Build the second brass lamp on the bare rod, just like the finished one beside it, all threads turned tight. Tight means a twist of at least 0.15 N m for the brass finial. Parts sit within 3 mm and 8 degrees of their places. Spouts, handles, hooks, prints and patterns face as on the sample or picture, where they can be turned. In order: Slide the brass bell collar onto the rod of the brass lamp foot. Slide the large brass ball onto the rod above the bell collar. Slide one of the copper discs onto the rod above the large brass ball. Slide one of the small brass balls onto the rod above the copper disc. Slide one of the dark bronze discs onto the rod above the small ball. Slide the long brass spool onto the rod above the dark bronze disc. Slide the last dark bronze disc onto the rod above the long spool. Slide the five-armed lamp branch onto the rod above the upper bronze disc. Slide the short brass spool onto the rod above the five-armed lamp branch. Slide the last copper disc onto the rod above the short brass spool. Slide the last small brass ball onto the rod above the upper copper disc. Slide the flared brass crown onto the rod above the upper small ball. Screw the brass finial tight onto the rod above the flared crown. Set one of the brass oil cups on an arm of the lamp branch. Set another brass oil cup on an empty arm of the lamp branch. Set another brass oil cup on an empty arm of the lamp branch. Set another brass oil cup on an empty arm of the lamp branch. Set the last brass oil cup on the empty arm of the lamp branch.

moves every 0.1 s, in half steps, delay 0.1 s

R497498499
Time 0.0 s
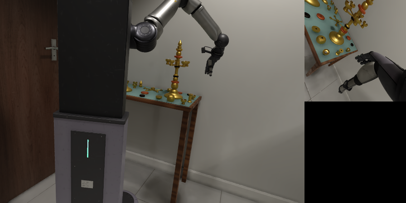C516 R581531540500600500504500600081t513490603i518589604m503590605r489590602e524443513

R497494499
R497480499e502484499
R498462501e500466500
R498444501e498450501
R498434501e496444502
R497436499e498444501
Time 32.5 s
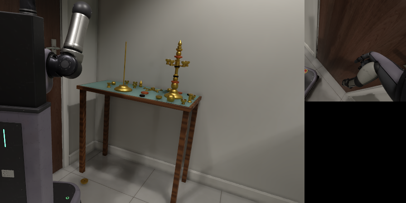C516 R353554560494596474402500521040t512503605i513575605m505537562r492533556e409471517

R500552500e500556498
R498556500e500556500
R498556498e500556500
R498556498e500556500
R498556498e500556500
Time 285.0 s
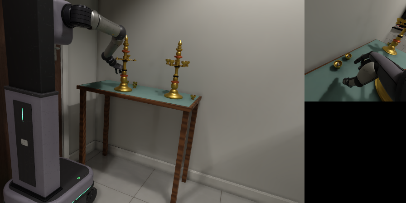C516 R440561668504581558600499495035t513506604i513572605m505537563r492534555e444485588

hold
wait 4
R491474494500494500500
R486448490500484500500
R480416485500474500500
R476396483500464500500
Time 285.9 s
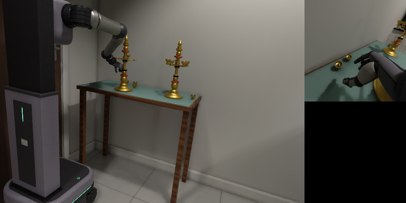C516 R439556667501581558600499499035t513506604i513572605m505537563r492534555e445483588

R477380484500458500500
R481370484500454500500e556418441
R492366486500456500500e554422433
R505362487500460500500e551426426
R524364488500468500500
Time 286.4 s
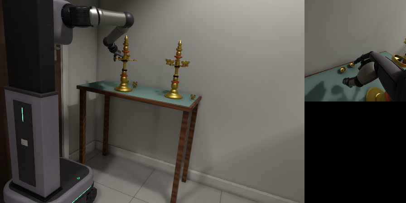C516 R435532664485581556596499527035t513506604i513572605m505537563r492534555e456467578

R538366488500474500500
R551372489501482502500
R560376488
R566380483500498500500
R570382481500504500500
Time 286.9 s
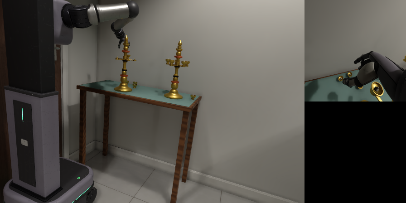C516 R444506662476581554591500541035t513506604i513572605m505537563r492534555e463454563

R567382478500514500500e510470452
R563382478500522500500
R556390483500524500500
R550400492500522500500
R539418497500516500500
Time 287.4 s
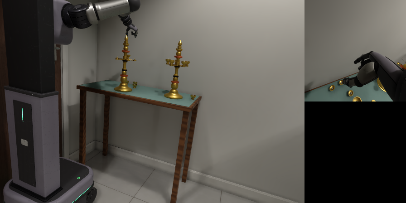C516 R458484658482581556595500531035t513506604i513572605m505537563r492534555e465448554

R526436499500512500500
R514460500
hold
hold
hold
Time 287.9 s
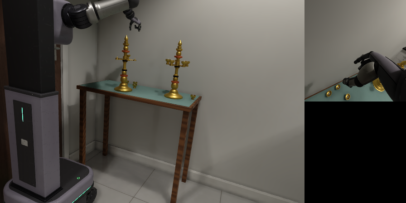C516 R463474658485581557597500525035t513506604i513572605m505537563r492534555e463444554

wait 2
R494500499500498500500
R487502499498494501500
R476506500495488503500
R461512503493480507500
R445516504491472511500e497496502
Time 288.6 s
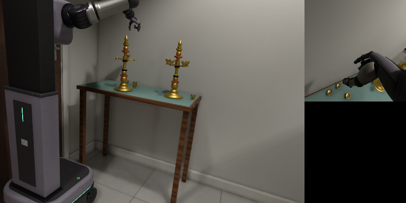C516 R461474658482582555596502528035t513506604i513572605m505537563r492534555e463444553

R430518505489464515500e494492502
R416516502490456517500e492490503
R404514499491450518500e492488503
R391510498493446522500e492488503
R383504496498442526500e491486504
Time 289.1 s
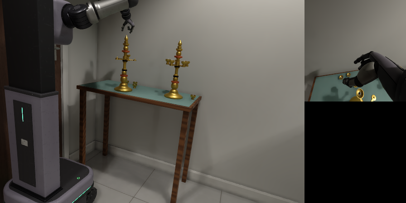C516 R445478658460582541584514553035t513506604i513572605m505537563r492534555e462442554

R377494495503440529500e490484502
R377482495512440531500e490484502
R380470496518444533500e488482504
R384458498526450533500e488482504
R395446503531458534500e485480503
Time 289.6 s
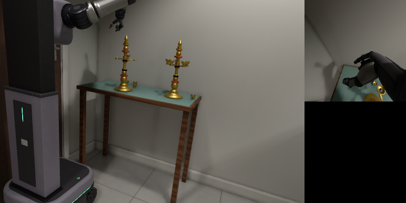C516 R421476657432569523552524582035t513506604i513572605m505537563r492534555e460439555

R408438508537468533500e485480503
R428432516541478530500e484480501
R450432523544492528500e484480501
R470434531545506522500e484478501
R494442536540520516500e484478501
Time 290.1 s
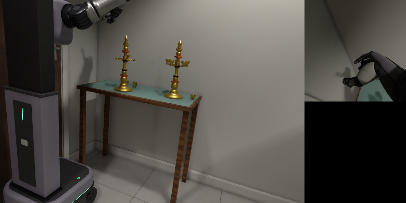C516 R404463660415547524532509594035t513506604i513572605m505537563r492534555e457435556

R515454539536530509500e481478501
R533470540528540502500
R551486538518548495500e480478499
R564504533508552490500e480478499
R572520523497554485500e480478499
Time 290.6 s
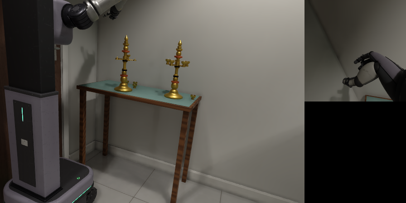C516 R410455668422536552553491585035t513506604i513572605m505537563r492534555e453430556

R577534512486554480500e482480498
R578548499477552477500e482480498
R574556487468548476500e482482498
R569564476462544477500e482482498
R560564468459538480500e483482497
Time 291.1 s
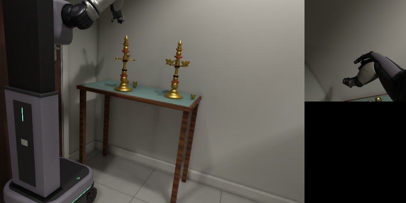C516 R426463670451552570578490562035t513506604i513572605m505537563r492534555e450427555

R552564459457532481500e484484499
R542560456457526484500e486486498
R531554454459520487500e487488499
R524546457462516490500
R517538461468512493500
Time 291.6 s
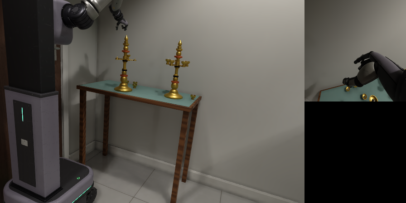C516 R437476662471575560588496547035t513506604i513572605m505537563r492534555e447424555

R512528468474510494500
R507520475481506497500
R503512483
hold
hold
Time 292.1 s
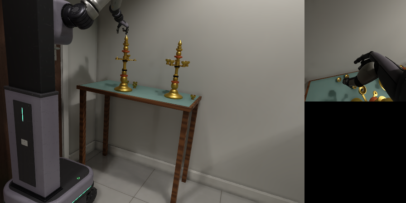C516 R440482656477584549590500543035t513506604i513572605m505537563r492534555e446422555

hold
hold
B501498500
B503492500
B508483500
B513472500
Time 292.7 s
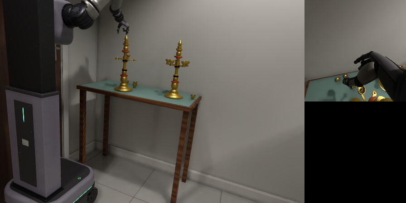C516 R441482656477584549590500543035t513506604i513572605m505537563r492534555e447422555

B517462500
B520454499
B523448499
B526443500
B527441500
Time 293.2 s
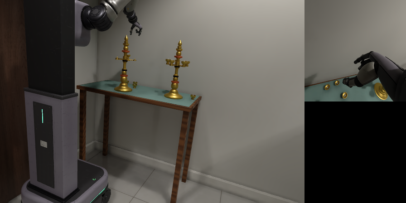C516 R468482656477584549590500543035t513506604i513572605m505537563r492534555e471422555

B527440499
B526441499
B524445500
B522450500
B520457500
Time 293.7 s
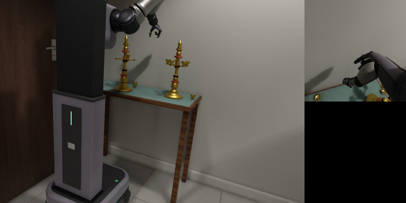C516 R503482657476584549590500543035t513506604i513572605m505537563r492534555e506422556

B516464500
B512474500
B507484500
hold
hold
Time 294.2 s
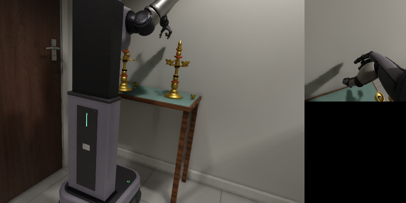C516 R520482658476584549590500543035t513506604i513572605m505537563r492534555e525422556

hold
hold
hold
hold
hold
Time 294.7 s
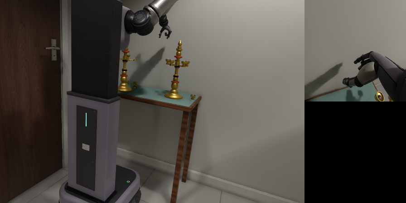C516 R519482658477584549590500543035t513506604i513572605m505537563r492534555e525423556

hold
R487520506
R479546512500498500500
R462578519500496500500
R447598525500494500500
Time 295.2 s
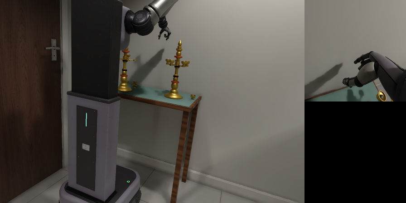C516 R517486659477584549590500543035t513506604i513572605m505537563r492534555e524423558

R434610527502494499500
R428614526503492500500
R425616526503492500500
R425616526501490502500
R425616526501488502500
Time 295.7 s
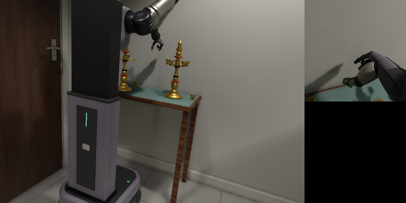C516 R505508664474584548588500547035t513506604i513572605m505537563r492534555e520429572

R424614527504484502500
R424614527504482502500
R424614524504478502500
R425616526504476502500
R428616526504474502500e482606551
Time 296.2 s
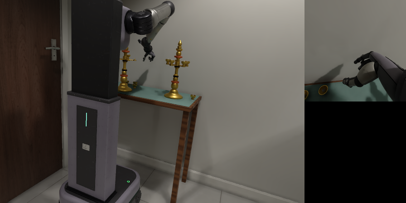C516 R490531670468583546582500557035t513506604i513572605m505537563r492534555e516444588

R433618530502470503500e481612545
R436618535501466502500e479614537
R440618540501462502500e471620532
R444616542501458502500
R451610542501460502500
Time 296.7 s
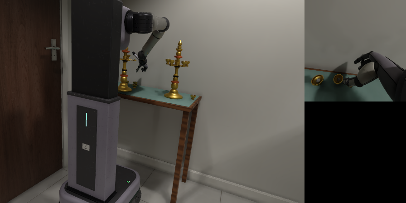C516 R477555676457582539567500574035t513506604i513572605m505537563r492534555e511466597

R459598539503462500500
R471580528502470499500
R481562518502480499500
R490538510500488500500
hold
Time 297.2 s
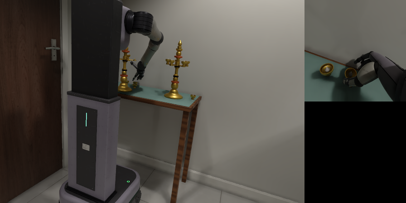C516 R470573683449581529550500587035t513506604i513572605m505537563r492534555e504487599

hold
hold
hold
hold
R502508499t500503500i500497500
R503516498t500508500i500492500m500500498r500500499
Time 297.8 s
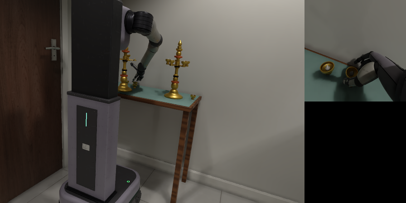C516 R469575683448581528548500588035t513506604i513572605m505537563r492534555e503490599

R502520499m500499500r500500501
R500518497t500512500i500488500m500500501
R499514498t500510500i500490500m500500501r500500501
Rt500505500i500495500
R499504498t500503499i501494499m500500499r500500499
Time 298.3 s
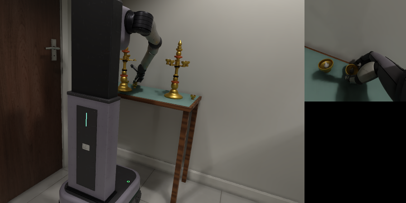C516 R470578683448581528548500588021t513516605i512562606m505536563r492534556e502494598

Rt500510498i502488497m500500497r500500497
Rt500516496i502483495
Rm500500497
R498496497t500518496i502483496m500500497r500500498
R499474488500496500500r500500498
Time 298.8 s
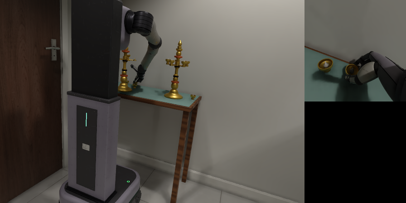C516 R470578683448581528548500588020t513516604i513560605m505536559r492534553e502494598

R501446480502488499500m500500497r500500498
R505410465502480499500
R508384448500472500500t502518496m500500497r500500498
R509372433500468500500
R508368424500466500500
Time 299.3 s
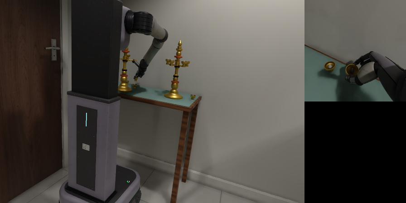C516 R471565677446581523538500592020t512516604i513560606m505537555r492534550e511483597

R507368417500468500500m500501498r500501498
R506368415500472500500
R505368416498478501500
R505368416498480501500
R502370416498482501500t503518496r500501499
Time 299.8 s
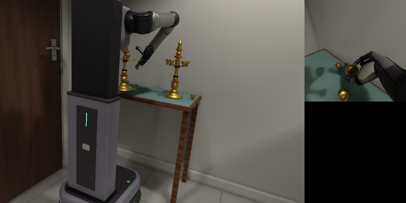C516 R473539661443581512520500598020t512516604i513560606m505538553r492535548e525458587

R502374413500484500500
R501382404500484500500
R503396396500486500500
R502428388500488500500
R502464388
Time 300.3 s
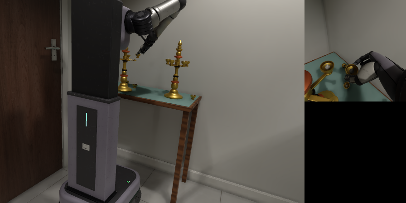C516 R473516642442581506510499600020t513516604i513560606m505538553r492536547e530437570

R502498408498494501500
R501518436
R499520464
R499514484
hold
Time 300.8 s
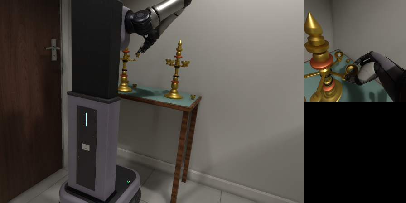C516 R474516627441581504507500600020t513516604i513560606m505538553r492536547e535434558

hold
hold
hold
R486500500
R477500502
R470506502
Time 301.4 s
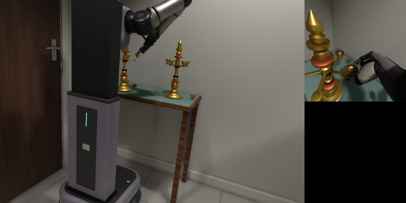C516 R474516627441581504507500600020t513516604i513560606m505538553r492536547e535434558

R471510503
R478516501
R488518501t501514498i501487497
R494518499t500505499i500495499
R497516500t500499500i500501500
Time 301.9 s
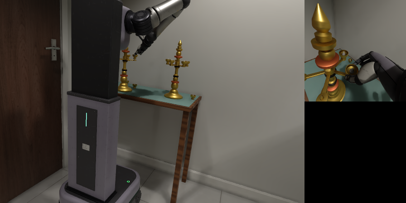C516 R469519627441581504507500600020t513516605i513560605m505538553r492536547e534435563

Rt500498500i500502500
Rt500497500i500503500
Rt500496500i500504500
Rt500495500i500506500m500499504r500499504
Rt500498500i500504500m500498506
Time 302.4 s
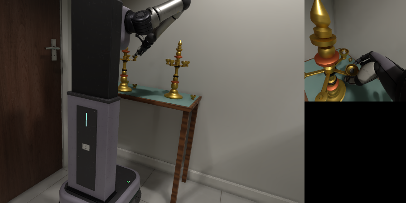C516 R469521627441581504507500600027t513512605i513565606m505537553r492536547e535437564

Rm500498506r500500505
R498496501t500497500i500504500m500500505r500499505
R506476498i500504500m500501504
R518454495
R543434485r500500501
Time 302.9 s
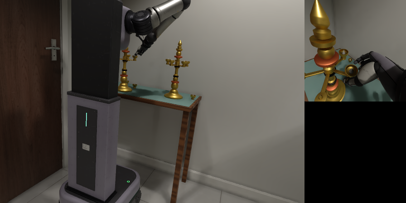C516 R470519627441581504507500600033t513508605i513571606m505536561r492534554e534437563

R566426473
R581440463
R583460459
R572484464
R554498472
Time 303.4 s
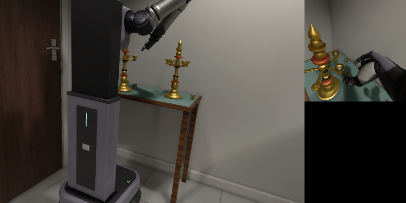C516 R484508621441581504507500600034t513507605i513572606m505537562r492534555e536430545

R532504483
hold
hold
hold
hold
B500501500
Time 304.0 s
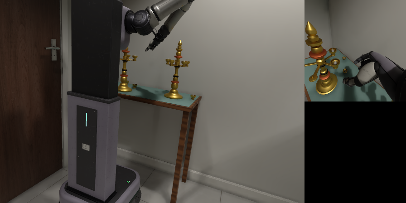C516 R490508619441581504507500600034t513507605i513572606m505537562r492534555e539431538

B500510500
R498500501 B500525500
B500540500
B500547500
B501546500
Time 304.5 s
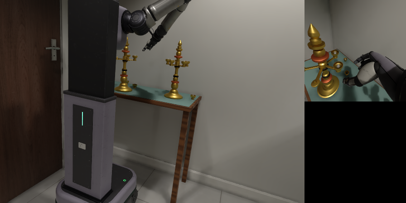C516 R482509622441580504507500600034t513507605i513572606m505537562r492534555e530431542

B501535500
R509500496 B500519500
hold
hold
hold
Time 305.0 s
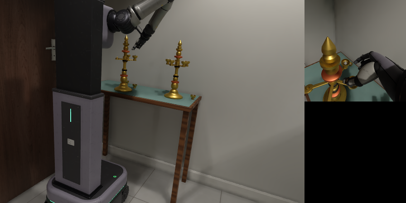C516 R466509629441581504507500600034t513507605i513572606m505537562r492534555e515431548

hold
hold
hold
hold
R501500504
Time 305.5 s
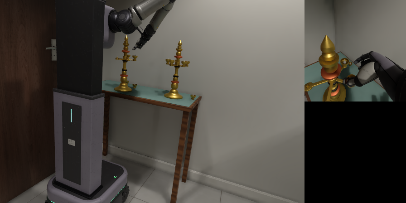C516 R467509628441581504507500600034t513507605i513572606m505537562r492534555e516431547

R501506526501498502500
R504512554501494504500
R512516590500488507500
R520518615499484513500
R521524632499480520500
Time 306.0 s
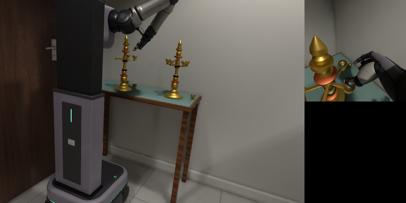C516 R468510635440580502504500600034t513507605i513572606m505537562r492534555e518435554

R515536633500478524500
R503560620500480527500
R490586600500486527500
R479608581498496526500
R471622567499504523500
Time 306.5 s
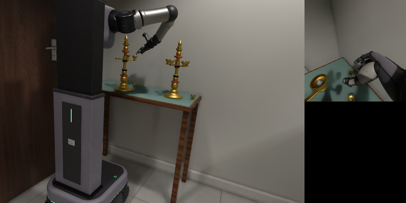C516 R470519659429570492490501599034t513507605i513572606m505537562r492534555e520455576

R467628557499514520500
R465630554500520517500
R461630552501526516500
R459630553502532513500
R455628554502536513500
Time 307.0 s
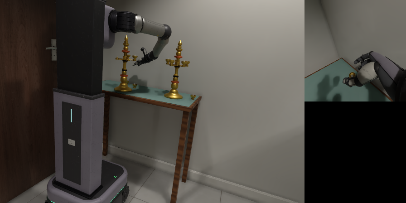C516 R464543672419559497497500600034t513507605i513572606m505537562r492534555e514481588

R451622556502540513500
R451614552502542513500
R456602545502540510500
R464586532501532509500
R476566522501524504500
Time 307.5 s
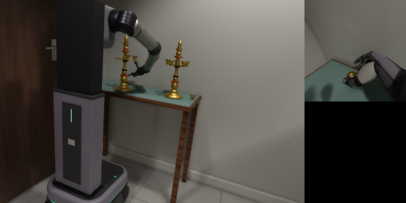C516 R456566684416550519522500598034t513507605i513572606m505537562r492534555e500506591

R484542511
R492520506
hold
hold
hold
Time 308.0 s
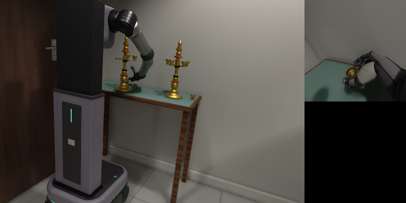C516 R453575687417549528532500595034t513507605i513572606m505537562r492534555e491514592

hold
R496506501t500502500i500499500
R493514500t500507500i500494500m500500499r500500499
R493520500i500493500m500500501r500500501
R496518501t499511500i500489500
R497512500t499510500i500489500m500500501r500500501
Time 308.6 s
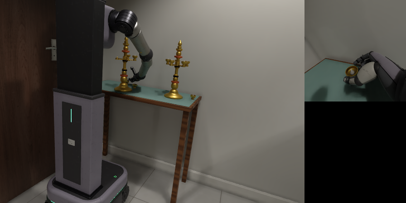C516 R452577687417549528532500595027t513512605i513567606m505537562r492534555e489515592

Rt500502499i500496499
Rt500507498i501492498m500500498r500500498
Rt501514496i502486496m500500497
Rt501516496i502485496r500500497
Rt500517496i501484496m500500497
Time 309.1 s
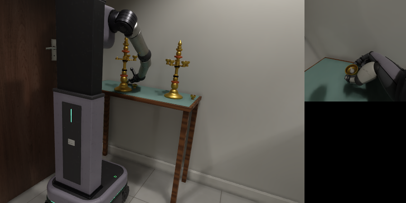C516 R452578687417549528532500595020t513516604i513561605m505537561r492534554e487516593

R500496500i501484496m500500497r500500498
R500472500r500500498
R503442498m500500497r500500498
R508402490
R515372480m500500497r500500498
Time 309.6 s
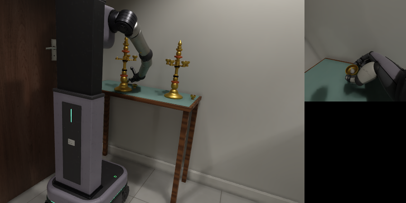C516 R452576687417549528532500595020t512517604i512561605m505537557r492534551e490514592

R518358463
R519356450
R514358439501498502500t502517496m500501499r500501498
R509360433
R503362424501496502500
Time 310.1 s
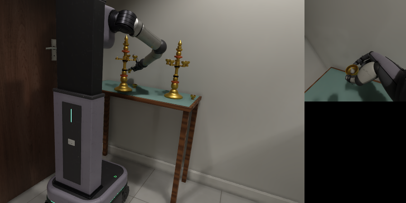C516 R456550681418549528533500595020t512517604i512561605m505537554r492534549e512499584

R500366420
R499368415500494500500m500500499r500501499
R502372413500492500500
R511378407500490500500
R522388402498486501500
